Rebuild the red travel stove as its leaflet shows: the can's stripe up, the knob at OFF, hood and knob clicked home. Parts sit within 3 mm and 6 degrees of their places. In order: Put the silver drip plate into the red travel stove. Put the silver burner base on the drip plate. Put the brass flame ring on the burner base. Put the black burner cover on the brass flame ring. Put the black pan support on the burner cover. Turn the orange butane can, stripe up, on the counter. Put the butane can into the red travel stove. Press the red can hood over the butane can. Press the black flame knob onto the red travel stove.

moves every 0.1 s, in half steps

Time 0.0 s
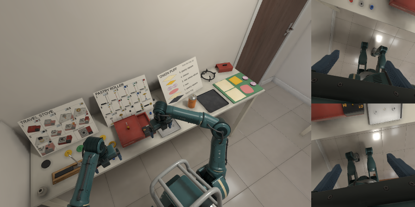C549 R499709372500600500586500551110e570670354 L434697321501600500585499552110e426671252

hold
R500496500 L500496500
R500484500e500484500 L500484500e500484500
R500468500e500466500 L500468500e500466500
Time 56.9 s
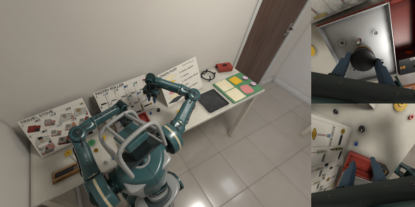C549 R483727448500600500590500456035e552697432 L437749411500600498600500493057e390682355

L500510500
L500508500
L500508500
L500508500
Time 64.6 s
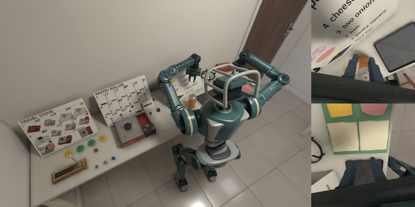C549 R653727508500600500562500421035e711697463 L564727501500600500596500472026e509674454

B503464484
B503466484
B502467484
B502468485
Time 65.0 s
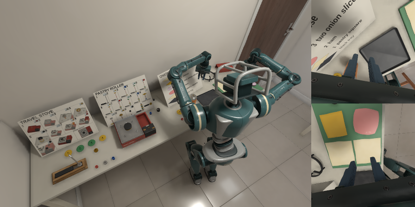C549 R675727510500600500557500418035e728697462 L586727508500600500594500467026e526674463

B502468486
B502470486
B502472487
B502473488
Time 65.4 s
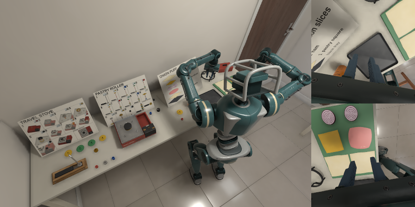C549 R693727510500600500554500416035e744697460 L604727512500600500593500463026e542674470

B502474488
B502475489
B502477489
B502479490
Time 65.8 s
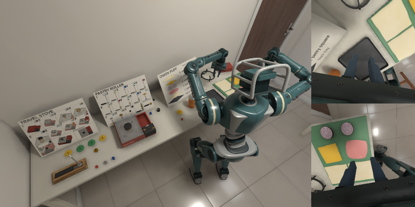C549 R707727510500600500551500414035e756697459 L618727515500600500592500460026e555674475

B501481491
B501483492
B501484493
B501486494
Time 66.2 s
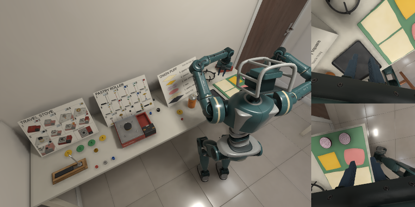C549 R717727510500600500549500413035e765697457 L628727517500600500590500457026e564674479

B501488494
B501490495
B501491496
B501493497
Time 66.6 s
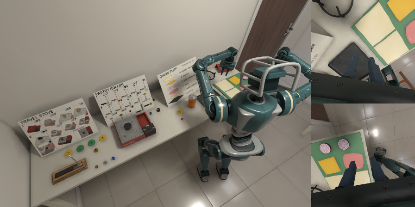C549 R722727510500600500548500412035e770697456 L634727518500600500590500456026e570674481

B501495498
hold
hold
hold
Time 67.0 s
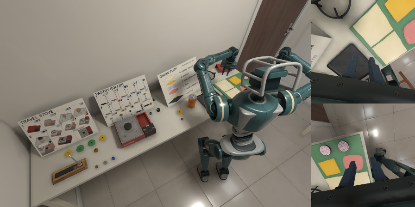C549 R725727510500600500547500412035e772697456 L636727519500600500590500456026e571674481

hold
hold
L491516519500488500500
L482534541500476500500
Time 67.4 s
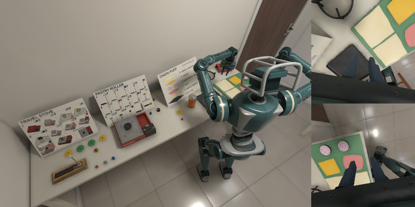C549 R725727509500600500547500412035e772697456 L635728520500600500591500459026e571675482

L469552567500464500500
L461560582500456500500
L458560591500452500500e517538520
L458558593502454499500e526538521
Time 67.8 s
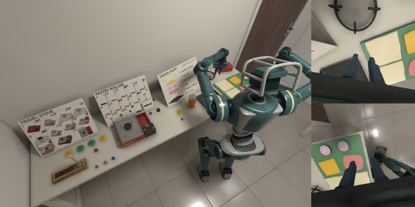C549 R724727510500600500547500412035e772697456 L626742539500600499600500493026e573683486

L461554584502468499500
L469550567503482501500
L480542544503492501500
L493532523
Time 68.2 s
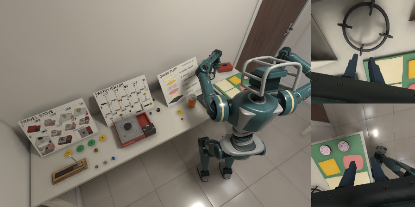C549 R725727510500600500547500412035e772697456 L620752551500600500600500505026e578692489

L497520509500500500500
L499512503
L501506502
hold
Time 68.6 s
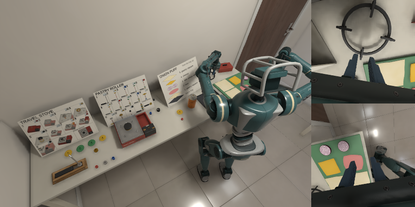C549 R725727510500600500547500412035e772697456 L620754552500600500600500505026e579694490

hold
hold
L497520497
L494542495502498499500
L494548495
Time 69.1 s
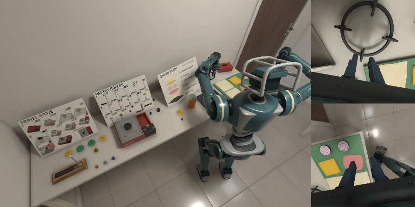C549 R725727510500600500547500412035e772697456 L620759551500600500600500506026e577696490

L496538499e496510501
L500526500
L502514499
L500506500
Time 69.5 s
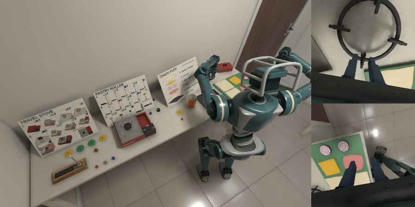C549 R725727510500600500547500412035e772697456 L619765551500600500600500506026e577698490

hold
L498500501500500500474
L500500500
hold
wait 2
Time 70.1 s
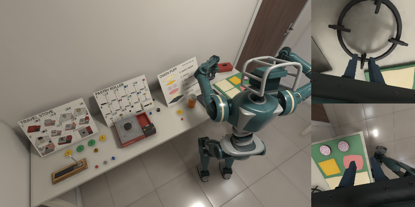C549 R725727510500600500547500412035e772697456 L619765551500600500600500506026e577698490

hold
hold
hold
hold
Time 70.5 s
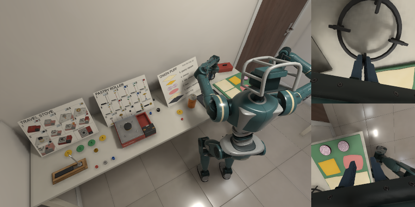C549 R725727510500600500547500412035e772697456 L619765551500600500600500506007e577698490

hold
L501470497
L503438491
L510414465
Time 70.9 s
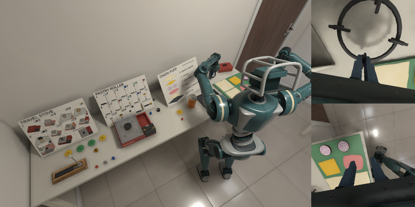C549 R725727510500600500547500412035e772697456 L619759550500600500600500506007e576695490

L516406438e467434477
L509410417e454428468
L498420402e444434461
L479432395e431444455
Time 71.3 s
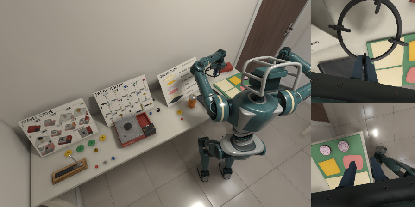C549 R725727510500600500547500412035e772697456 L622740534500600501600500506007e566681483

L463438396e424454446
L445446400e419464442
L432450404e414474435
L421456410498500501500e412486429
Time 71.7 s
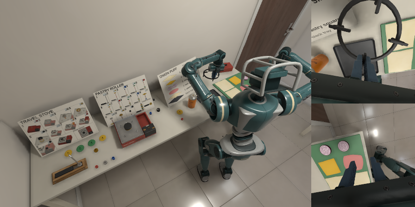C549 R725727510500600500547500412035e772697456 L609727510500600501600500506007e549672470

L413460416e414498422
L405464425e415508418
L399468433e418520415
L404474442e429528422
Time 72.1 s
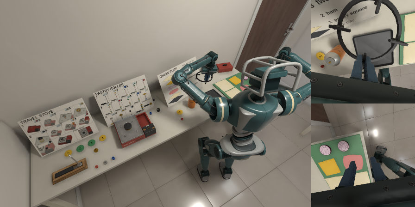C549 R725727510500600500547500412035e772697456 L591721496500600501600500506007e531674452

L414480454e445530432
L436488470
L456494480
L474498491
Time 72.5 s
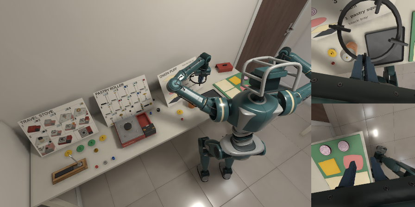C549 R725727510500600500547500412035e772697456 L577718488500600500600500506007e522680441

L486500496
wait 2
L500500500
hold
B500500501
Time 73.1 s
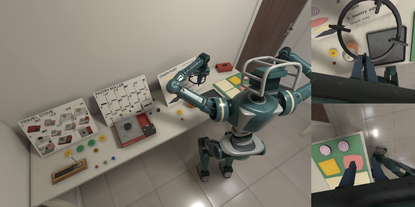C549 R725727510500600500547500412035e772697456 L575718488500600500600500506007e521681440

B500501507
B501502518
B501504532
B502506545
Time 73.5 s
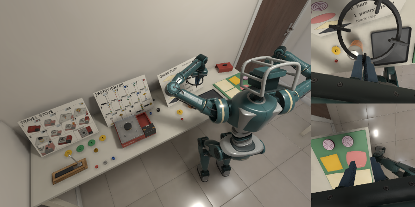C549 R716727515500600500553500415035e768697462 L569718483500600500599500513007e518681434

B502507556
B502507564
B502508570
B502509574
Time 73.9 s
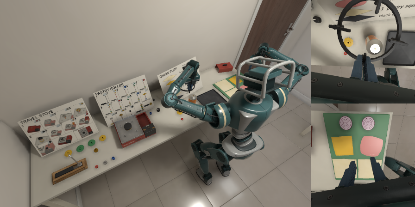C549 R694727526500600500567500426035e752697485 L554718469500600500596500529007e512681410

B502509576
B502509575
B502508570
B502508563
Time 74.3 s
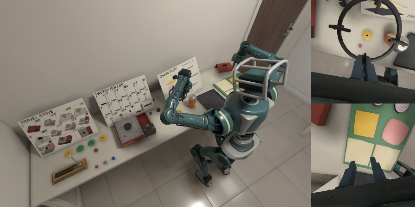C549 R662727534500600500582500442035e729697507 L539718448500600500587500550007e511681381

B502507555
B502505545
B501503533
B500502520
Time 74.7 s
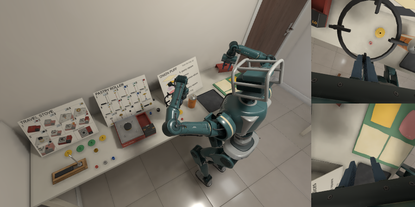C549 R641727535500600500589500455035e711697518 L532718432500600500578500562007e514681362

hold
hold
hold
hold
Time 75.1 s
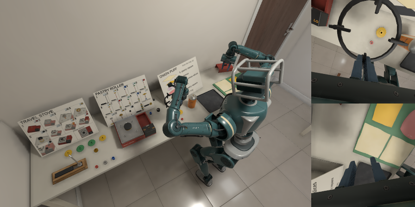C549 R641727535500600500589500455035e710697519 L532718432500600500578500562007e514681361

hold
L474506491500494500500
L444512482500486500500
L410518474500468500500
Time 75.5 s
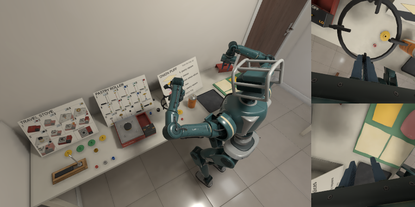C549 R641727535500600500589500455035e710697519 L523720429501600500573500568007e514683358

L390520470501452502500
L383520468501450502500
L380520467501456502500e502520479
L378518467499462503500
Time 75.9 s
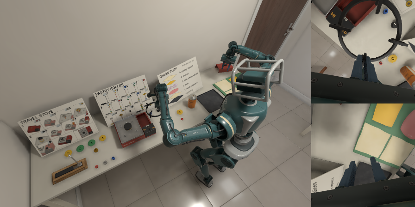C549 R640727535500600500589500455035e710697519 L501724423501600500548500587007e514690352

L378516467499468503500
L380520465501478502500
L381522462501490502500
L383524462e493498519
